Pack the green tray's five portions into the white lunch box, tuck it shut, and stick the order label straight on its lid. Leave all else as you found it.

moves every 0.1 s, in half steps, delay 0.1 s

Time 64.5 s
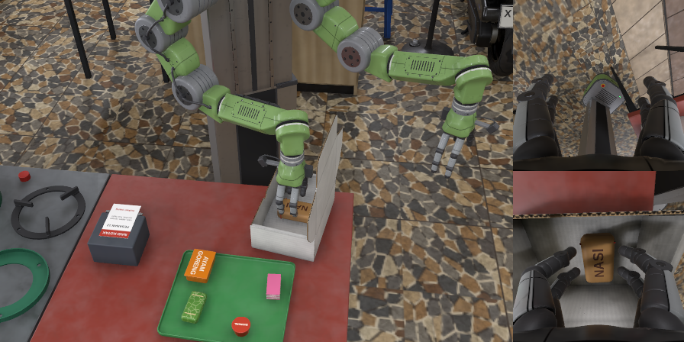C543 R511780526501600500532500595064t518459647i518539647m482539647r482460647e449720572 L617760542500600500442500419126t518574647i518426647m482426647r482574647e558708592

R474428462501524502500t500493500
R466460446501532502500
R461486435501538502500
R459498432501540502500
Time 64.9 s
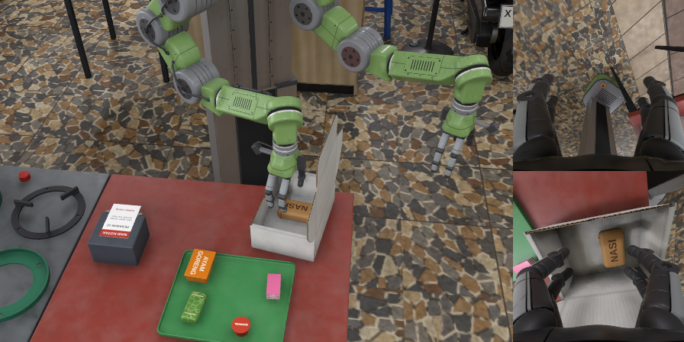C543 R505768517501600500549499587083t518450647i518550647m482549647r482450647e451715571 L617760542500600499442500419126t518574647i518426647m482426647r482574647e558708592

R459500432500540500500
R457500433498540501500
R456500435498540501500
R456500438498540501500
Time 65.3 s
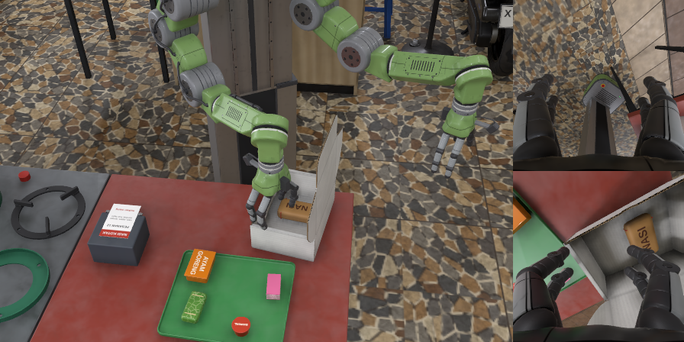C543 R497768502500600501572499569084t518450647i518550647m482550647r482450647e454715566 L617760542500600500442500419126t518574647i518426647m482426647r482574647e558708592

R453502442498540501500
R449504447498538501500
R444504453498538501500
R437508464498540501500
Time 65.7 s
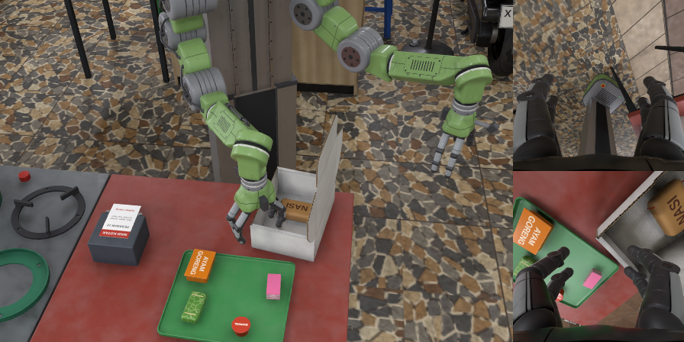C543 R486768490501600501589499546084t518450647i518550647m482550647r482450647e456714560 L617760542500600499442500419126t518574647i518426647m482426647r482574647e558708592

R430512476498540501500
R426518485498540501500
R426522485498540501500
R426526485498538501500
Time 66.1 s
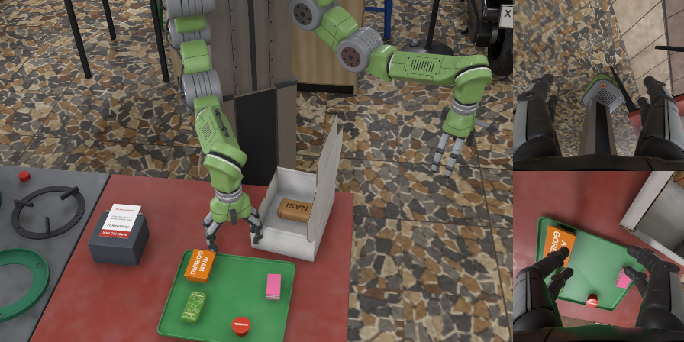C543 R472772484501600501599499517084t518450647i518550647m482550647r482450647e455714559 L617760542500600499442500419126t518574647i518426647m482426647r482574647e558708592

R429530486498538501500
R430530488499538503500
R439528489501534502500
R452520492498526501500
